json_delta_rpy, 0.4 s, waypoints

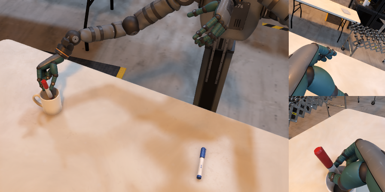R 458 -634 136, 66 24 -71, 34 -94 0, 3, tips 16 35 124, 16 60 126, 6 45 63, -10 43 56, -22 42 51. L 392 -114 499, 25 -79 -56, -94 -34 4, 96, tips 15 12 123, 21 -106 124, 4 -106 125, -13 -107 122, -28 -104 102. Camera 1306 -61 1120, -67 -14 -72, -25 97 4

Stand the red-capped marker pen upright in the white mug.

{"right": {"position": {"x": -4.8, "y": -0.1, "z": -32.1}, "rotation": {"roll": -0.1, "pitch": 0.3, "yaw": -0.6}, "grip": 0.00, "thumb": {"thumb_x": 1.7, "thumb_y": 20.9, "thumb_z": -8.0}, "index": {"index_x": 4.3, "index_y": -21.5, "index_z": -8.9}, "middle": {"middle_x": -0.1, "middle_y": 0.2, "middle_z": 0.5}, "ring": {"ring_x": -0.4, "ring_y": -0.5, "ring_z": -0.2}, "little": {"little_x": 0.7, "little_y": -0.8, "little_z": 0.7}}, "left": {"position": {"x": -0.2, "y": 0.0, "z": 0.0}, "rotation": {"roll": -0.1, "pitch": -0.1, "yaw": 0.0}}}
